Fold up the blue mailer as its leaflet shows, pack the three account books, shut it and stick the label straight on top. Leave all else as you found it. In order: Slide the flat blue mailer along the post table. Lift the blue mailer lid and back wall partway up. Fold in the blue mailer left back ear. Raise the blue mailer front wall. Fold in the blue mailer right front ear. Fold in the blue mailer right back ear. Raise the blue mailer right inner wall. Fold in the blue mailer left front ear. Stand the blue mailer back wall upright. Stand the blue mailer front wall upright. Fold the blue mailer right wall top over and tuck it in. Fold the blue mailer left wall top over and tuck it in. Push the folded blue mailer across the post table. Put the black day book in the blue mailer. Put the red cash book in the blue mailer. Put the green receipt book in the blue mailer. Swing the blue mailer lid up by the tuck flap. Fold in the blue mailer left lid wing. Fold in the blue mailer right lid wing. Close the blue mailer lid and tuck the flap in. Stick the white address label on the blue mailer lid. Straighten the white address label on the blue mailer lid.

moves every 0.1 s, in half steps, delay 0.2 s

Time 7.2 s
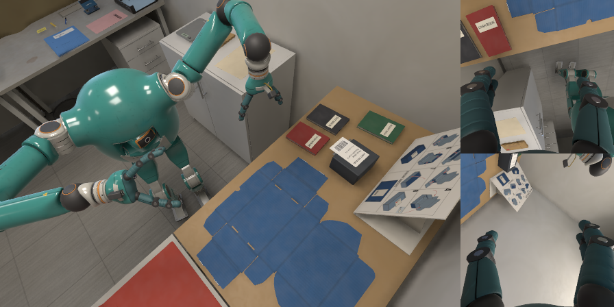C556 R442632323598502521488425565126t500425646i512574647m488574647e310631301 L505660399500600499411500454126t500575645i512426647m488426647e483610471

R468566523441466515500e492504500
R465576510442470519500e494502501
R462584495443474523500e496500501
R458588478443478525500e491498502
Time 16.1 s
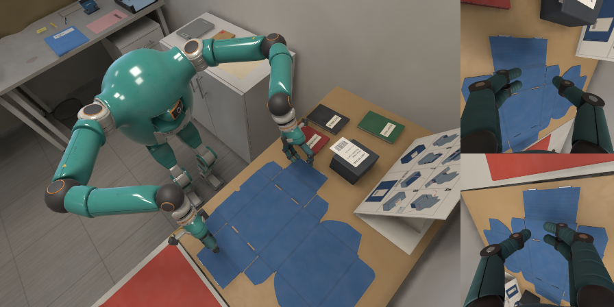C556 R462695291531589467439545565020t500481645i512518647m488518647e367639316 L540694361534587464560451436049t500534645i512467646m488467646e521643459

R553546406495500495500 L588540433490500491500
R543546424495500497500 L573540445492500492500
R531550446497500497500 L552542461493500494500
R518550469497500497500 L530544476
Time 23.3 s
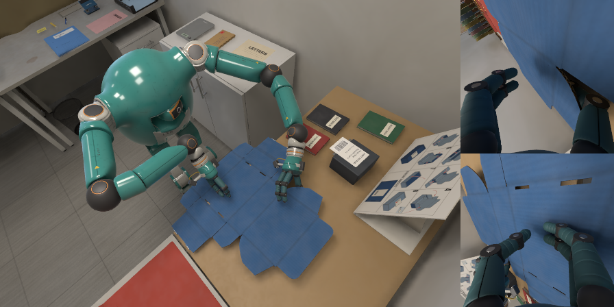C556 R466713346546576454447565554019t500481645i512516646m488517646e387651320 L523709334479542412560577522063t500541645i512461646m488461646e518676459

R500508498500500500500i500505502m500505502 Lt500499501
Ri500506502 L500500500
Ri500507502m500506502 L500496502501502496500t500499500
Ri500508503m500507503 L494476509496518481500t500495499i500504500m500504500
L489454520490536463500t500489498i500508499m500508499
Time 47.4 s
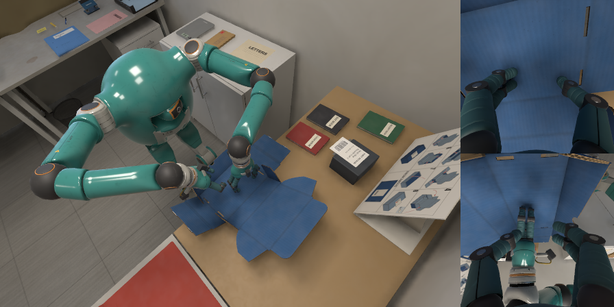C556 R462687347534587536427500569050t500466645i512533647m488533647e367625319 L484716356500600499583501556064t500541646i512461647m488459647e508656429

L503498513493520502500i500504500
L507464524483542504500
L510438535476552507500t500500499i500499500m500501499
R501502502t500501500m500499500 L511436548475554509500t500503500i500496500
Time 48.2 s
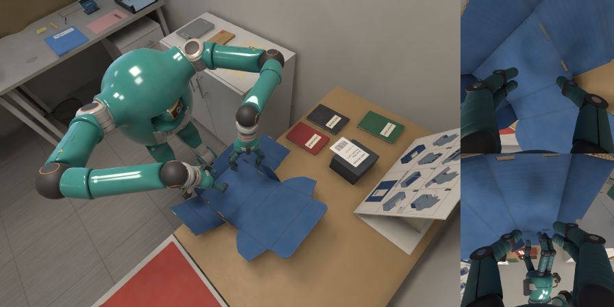C556 R465692349531589533428499569049t500466645i512533647m488533647e370625320 L488702368488597479599514508063t500541646i512461647m488460646e518652449

R549576536485502519500 L523478577473552508500
R533568524489500514500e574518536 L521486577470550507500
R518556512494500507500 L519498576466546504500
R507546504 L518510578462544505500m500501500
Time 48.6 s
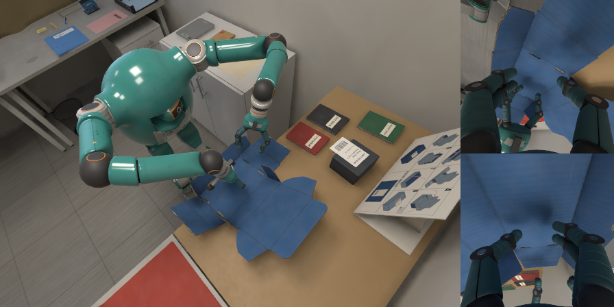C556 R476709357515596522429496570049t500467645i512532647m488532647e395628328 L493696385472591468593517467065t500541646i512460647m488460646e523652474

R500530500 L515522574460542505500
L515532567462538505500
L511558550472524506500
L504586528482510506500
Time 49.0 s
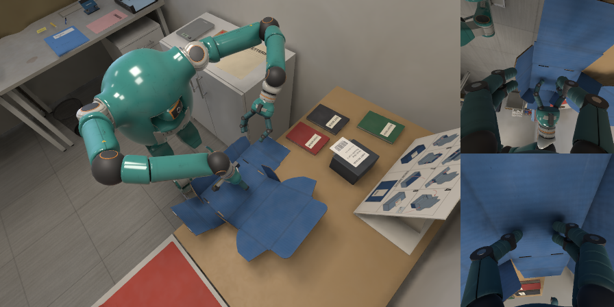C556 R478715358515597520429496570048t500467645i512532646m488532647e401631331 L496698402457578455577505436064t500541646i512460647m488460646e519650501

L499568512492504506500
Rt500499501i500499501 L501528504
L502504499500500500500
hold
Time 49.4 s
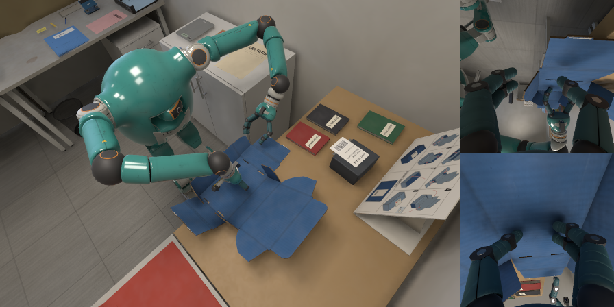C556 R478715358514597520429496570048t500468645i512533646m488532647e401631331 L497712408450570450571500430064t500541646i512460647m488460646e516653509

Rt500498501 L499502498
L488500481
Ri500498502 L474498461
L481496452500498500500
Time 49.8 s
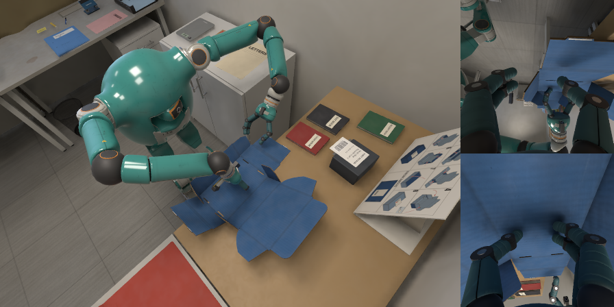C556 R478715358515597520429496570048t500468645i512533646m488532647e401631331 L497712407450571449571500430064t500541646i512460647m488460646e516653509

Rt500498501 L500494455
L518492457e512516460
Rt500498501 L529492457
L526490451
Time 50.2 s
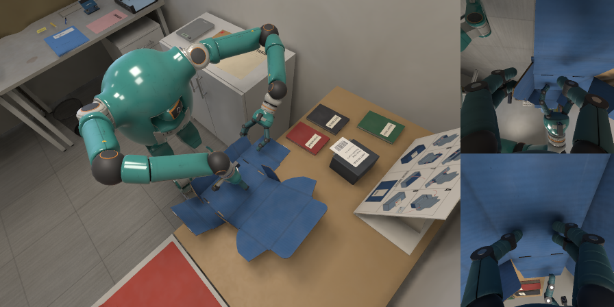C556 R478715358514597520429496570048t500467646i512532647m488532647e401631331 L494711398451571449572500430064t500541646i512460647m488460646e518658503

L513492446
L494492439
L474498436
L458502443m500502501
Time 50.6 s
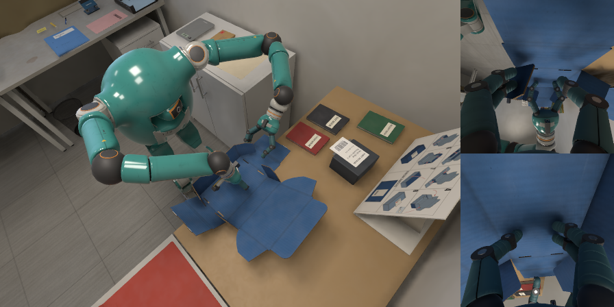C556 R478715358514597520429496570048t500467646i512532647m488532647e401631331 L498708387450571449572500430065t500541646i512460647m488459646e521662493

L450506451
Ri500499500 L441512463
L438518475
L458514486
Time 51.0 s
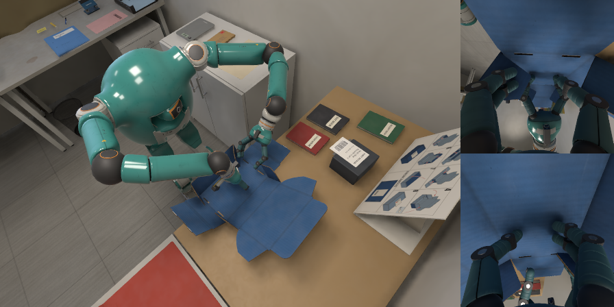C556 R478715358514597520429496570048t500467646i512532647m488532647e401631331 L488709375451571449572500430064t500541646i512460647m488461647e522666481

Rt500497500 L485504494t500501500m500498500
L511464498500502500500i500498500
L529422499500504500500t500502500i500497500m500497500
L550416508500506500500i500496500
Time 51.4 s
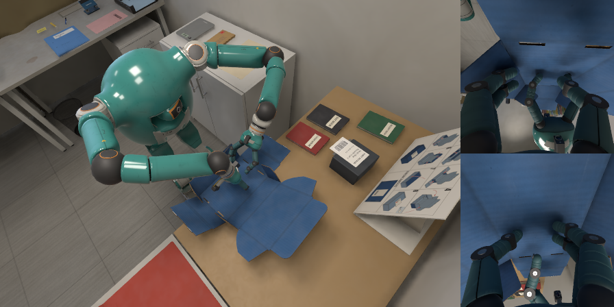C556 R478715358514597520429496570048t500467645i512532646m488532647e401631331 L481710373451571450572500430064t500542646i512460647m488461647e522668477

Ri500499501 L565438522500506500500t500502500m500497500
L579468537500506500500t500502500m500497500
L589492548500506500500t500503500i500498500m500497500
L579510541500506500500t500508500i500492500m500492500
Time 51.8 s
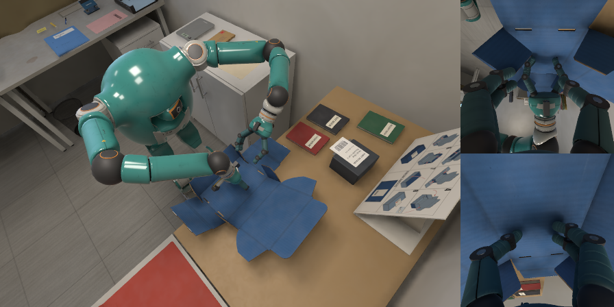C556 R478715358514597520429496570048t500467645i512532646m488532647e401631331 L492694376449571451569500427069t500543646i512457647m488458647e523661478

L558518526501506502500t500503500i500497500m500497500
L535528506503508503500t500509500i500491500m500491500
Rt500497501 L520534494503508503500i500497499m500497499
L513538489503508503500t500510500i500490500m500489500
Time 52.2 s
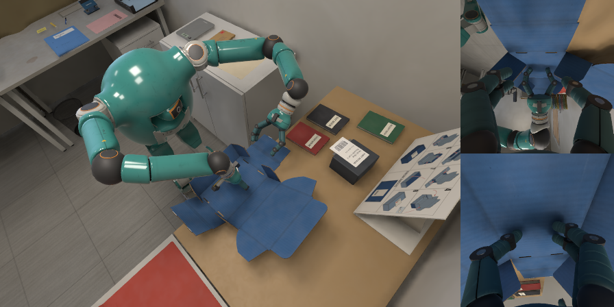C556 R478715358514597520429496570048t500467645i512532646m488532647e401631331 L507696384446570454565501424079t500549646i512452647m488453647e522661484

Ri500499502 L511538488503508503500t500506500i500498500m500498500
L511536488503508503500t500507500i500491500m500491500
L511536488503506503500t500513500i500486500m500486500
Rt500498501 L511538488503506503500t500517499i500485500
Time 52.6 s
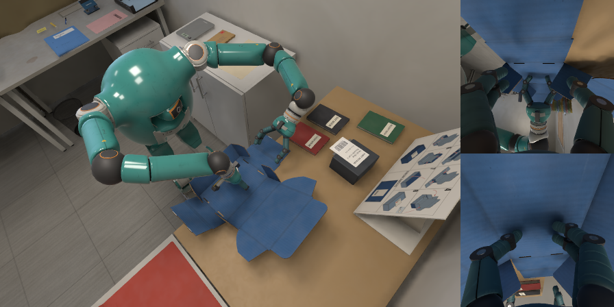C556 R478715358514597520429496570048t500467645i512532646m488532647e401631331 L509704382441570460560504420096t500558646i512445647m488445647e522665479

Ri500500501 L511538490503508503500t500512500m500489500
L513536489503508503500i500493499m500493499
Rt500498501 L513534489503508503500t500501500i500496500
Ri500500501 L508524494
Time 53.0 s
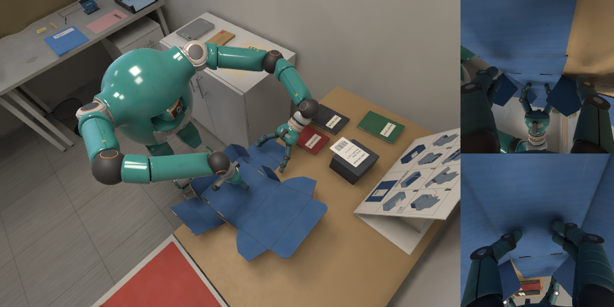C556 R478715358514597520429496570048t500467645i512532647m488532647e401631331 L511712381437569465555508417126t500575646i512430647m488429647e521670472

L503510497
Rt500497501
hold
hold
hold
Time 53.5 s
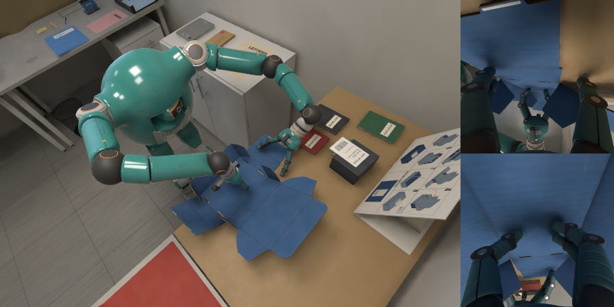C556 R478715358514597520429496570048t500467646i512532647m488532647e401631331 L512716379436569467553509416126t500575646i512426647m488427647e520672467

Li500499500m500499500
Lt500507496i500493496m500492497
Lt500517489i500483490m500483490
Lt500523483i500476485m500476485
Lt500520484i500478485m500478485
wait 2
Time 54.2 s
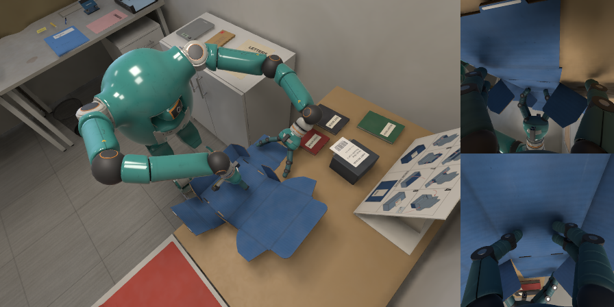C556 R478715358514597520429496570048t500467646i512532647m488532647e401631331 L512716379436569467553509416126t500590636i512411639m488412639e520672468

Lt500502498m500498498
hold
Ri500500501 L494502490
Ri500501500 L474502473
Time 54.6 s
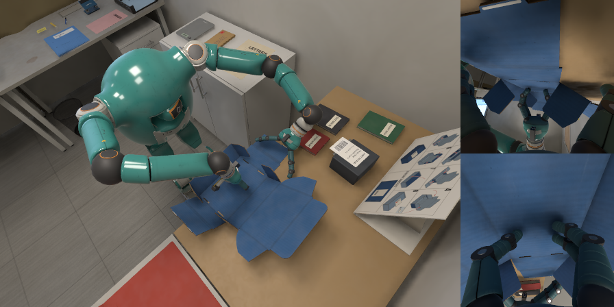C556 R478715358514597520429496570048t500467646i512532647m488532647e401631331 L512716379436569467553509416126t500602626i512398629m488398629e520672468

Rt500496500 L456502459e497500477
L451500457
Ri500500501 L451496472492500500500
Ri500500501 L457490500475502500500
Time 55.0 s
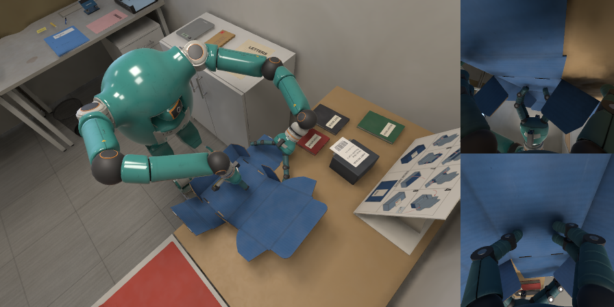C556 R478715358515597520429496570048t500467645i512532646m488532647e401631331 L505716373436569467553509416126t500602626i512398629m488398629e520672465

L459490523463502499500
R498518500t500496501 L458498529461500499500
L460504521467494500500
L470504503484486500500
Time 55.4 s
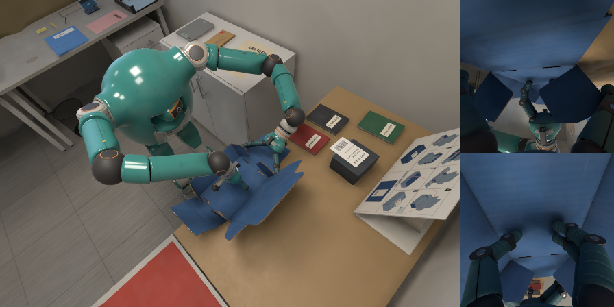C556 R478715358514597520429496570048t500467645i512532646m488532647e401631331 L497714374437562454554492416126t500602625i512398629m488398629e520674472

L480502491496478501500
Rt500496502i500500502 L482500488501476502500
L486496490505480503500t500499501i500501500m500501500
L495488495514488510500t500495504i500504503m500505504
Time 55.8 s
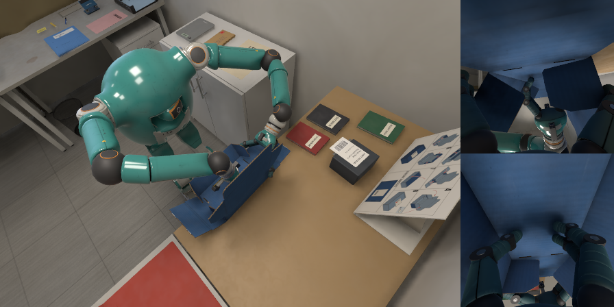C556 R478715358514597520429496570048t500467645i512532646m488532647e401631331 L491714374444556439565483426126t500602625i512398629m488398629e520676484

L501482496521494517500t500489508i500508506m500509507
L505480497522494520500t500486510i500509507m500509507
L505484497523492518500t500490507i500506505m500507506
Rt500495501i500499501 L501488494525490516500t500491506i500507504m500508505
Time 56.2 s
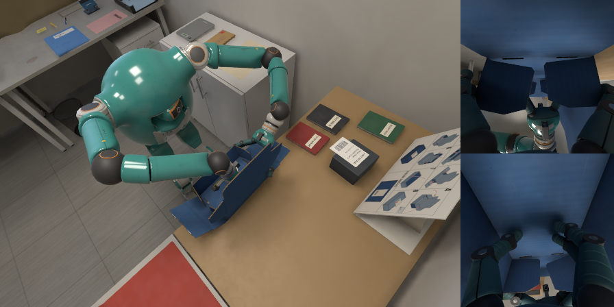C556 R478715358514597520429496570048t500467646i512532647m488532647e401631331 L490711374444558440571496430126t500598629i512403633m488401631e520674484

L498492489527488517500t500492505i500506503m500508505
L496496489527486515500t500492505i500506503m500507504
L496498489522488511500t500485509i500510505m500510505
L498500493513492507500t500483510i500514506m500514505
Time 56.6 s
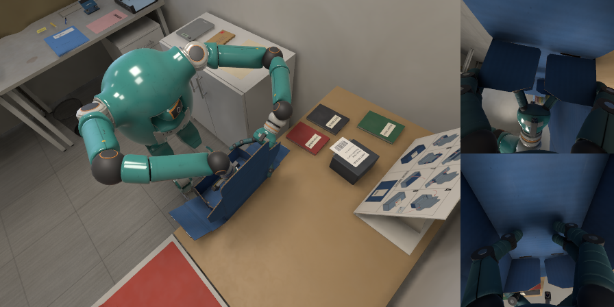C556 R478715358514597520429496570048t500467646i512532647m488532647e401631331 L490708372441561446575516436126t500592633i512410637m488409637e521671479

Lt500483510i500515507m500513505
L499508498t500485508i500515506m500510504
Rt500495500 Lt500484507i500515506
L497510497t500477510i500521509m500512505
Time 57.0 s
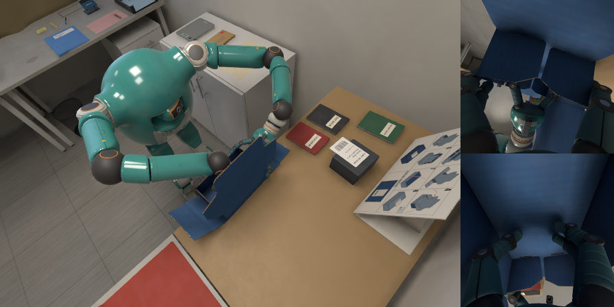C556 R478715358514597520429496570048t500467646i512532647m488532647e401631331 L490707372442562448578523441126t500586638i512415639m488422642e522669477

Rt500495500 Li500521509m500513505
Ri500500501 L496512499t500477510i500522510m500512505
Rt500495501 Li500523510m500508504
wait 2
R483470486501498494500 Lt500478509i500525510
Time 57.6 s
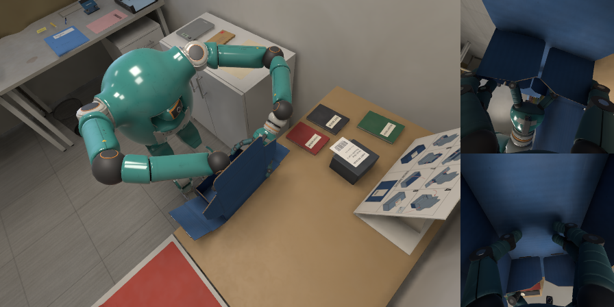C556 R478715358514597520429495570048t500467645i512532646m488532647e401631331 L491707372442562447578523442126t500585639i512415639m488425645e522669477

R465424473505496487500i500501501
R453394466506494483500t500501500i500501500
R443402464506492485500t500503500
R433420455506492485500t500504499i500500499 Lt500479508i500527510
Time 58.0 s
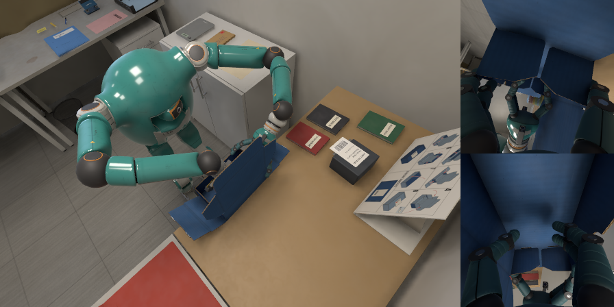C556 R473705355519595523427498568053t500462646i512532647m488532647e394627328 L490707371442562447578523441126t500585639i512414639m488425645e522669477

R418446448506494485500i500501499m500501500
R407470441506494485500t500501500e376502479
R400486435507492487500e374514486 Lt500480509i500528511
R397494432507492487500e376522495
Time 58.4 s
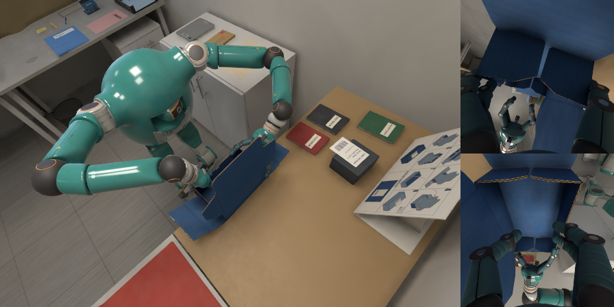C556 R457689345529592527424505565049t500466645i512533647m488533647e369622321 L490707371442562447578523441126t500584639i512414639m488425645e522669477

R397496430505494487500t500499500m500501500e377524506
R400498429505494487500e390522515
R400504427506494485500i500501500e398522521 Lt500480508i500529510
R405516432503492480500
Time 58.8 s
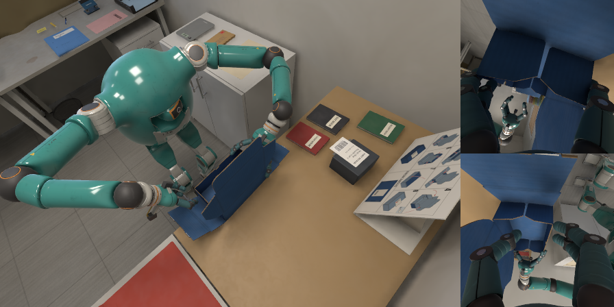C556 R435687330537587533422510561051t500465646i512533646m488533647e342626320 L490707371442562447578523441126t500585639i512415639m488425645e522669477

R414532440500490473500
R425552451496488464500 L500514500
R437568460492488455500m500501500 Lt500481508i500530511m500507502
R455580473491490459500
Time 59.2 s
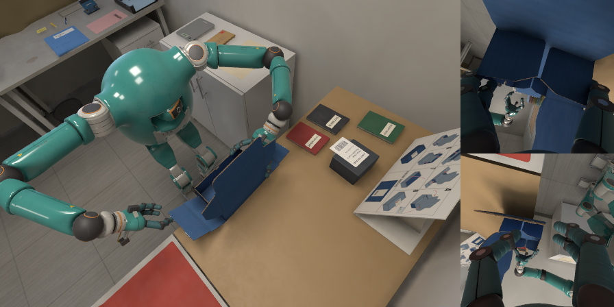C556 R415692316550578538421523556052t500465646i512534646m488534647e321631325 L490707371442562448577523441126t500585639i512415640m488426645e522669477

R474592488493492470500
R500584508494494480500
R523560526
R540530540
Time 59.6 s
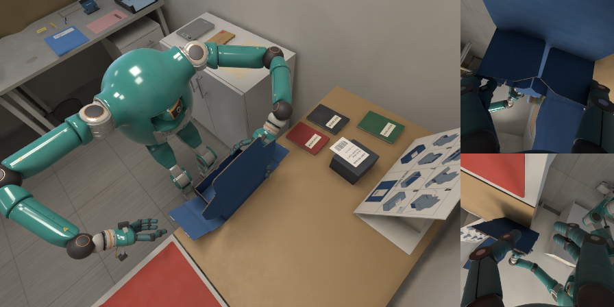C556 R407710312566564539427546550052t500465646i512534646m488534647e314635328 L490707371442562448577523441126t500585639i512415640m488426645e522669477

R548506548 Lt500482508i500531511
R538496538
R519496517
hold
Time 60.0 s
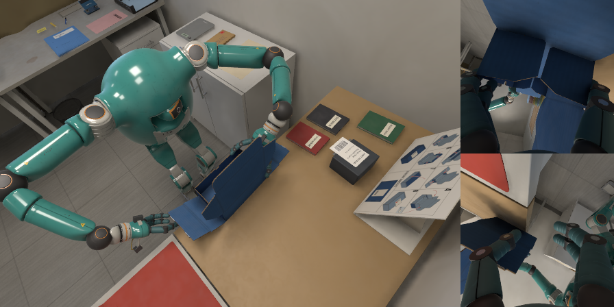C556 R415715321568563539427548549052t500465646i512534646m488534647e317638326 L490707371442562448577523441126t500586639i512415640m488426645e522669477

Lt500483508i500532511
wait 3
R499500498
hold
Lt500483508i500533511m500506502
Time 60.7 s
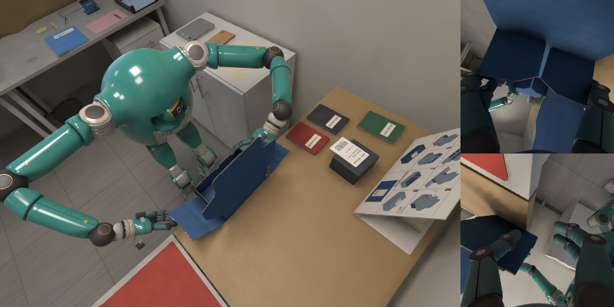C556 R417714322567563539427548549052t500465646i512534646m488534647e318638325 L490707371442562448577523441126t500586638i512416640m488426645e522669477

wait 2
R518484494481486493500
R536466488460470486500
R545458484451464482500e522484493
R543458484451464482500e522484493
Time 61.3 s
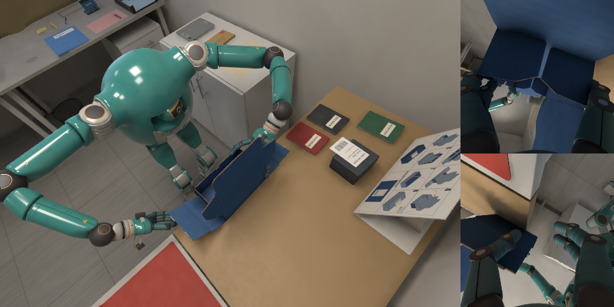C556 R418713322567563538426552543052t500465646i512534646m488534647e318638325 L490707372442562448577524441126t500587638i512416640m488426645e522669477

R544460486451464482500e520492493
R545464490452464484500 Li500534511
R551464494452464486500
R556466499451464488500t500499500
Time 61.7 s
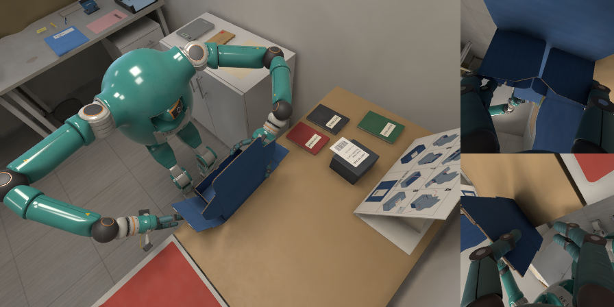C556 R427704318566567532429570500052t500465646i512534646m488534647e323635324 L490707372442562448577524441126t500587638i512416640m488426645e522669477

R558470506453464491500
R562472509452464493500
R564476515454466495500
R565480522455470498500
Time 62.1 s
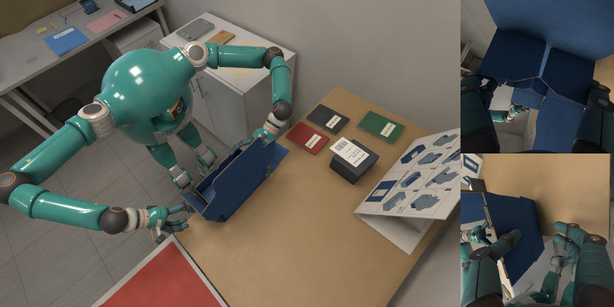C556 R439696318565572525442568455052t500465646i512534646m488534647e330634321 L490707372442562448577524441126t500587638i512416640m488426645e522669477

R559484527460484503500
R551490527466500506500t500498500e559460502
R545504527471508508500e563458505
R539520526476512507500t500495501
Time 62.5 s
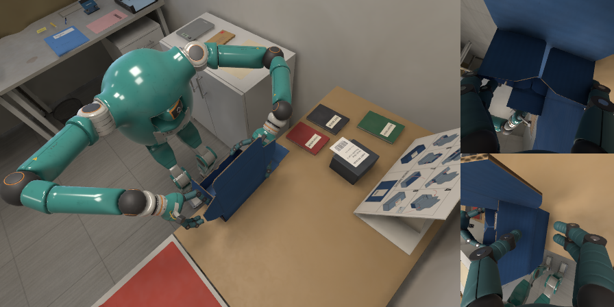C556 R452692322561578513456548424051t500467645i512534646m488534647e342630319 L490707371442562448578524441126t500587638i512416640m488426645e522669477

R534536520477516509500 L500514498502502500500
R527544517477516509500t500494501
R515532508486510505500
R504516501
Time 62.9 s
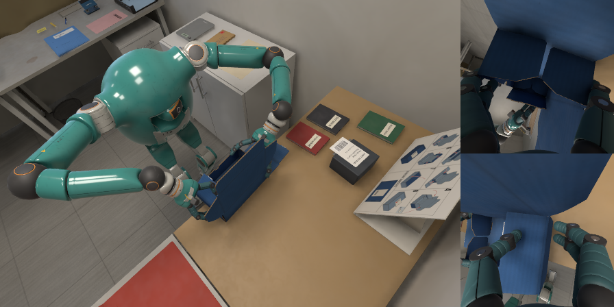C556 R460694327558581492448529420052t500466645i512534646m488534647e356623320 L490707371442562448578524442126t500587638i512417640m488427645e522669477

R499508498500502502500
hold
Rt500500501
R500510498500502502500t500501500
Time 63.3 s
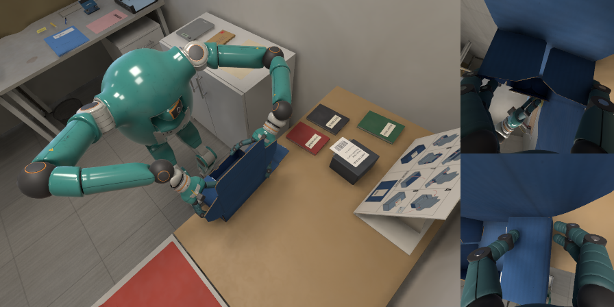C556 R462698328556581484444523420055t500462646i512534646m488534647e361623320 L490707371442562448578524442126t500587638i512417640m488427645e522669477

R503526495492506508500
R506544491484512515500t500504500i500498500m500498500
R503552488482514516500t500505499i500497500m500496500e558506506
R497548487484514515500t500512498i500492499m500492499e550508506
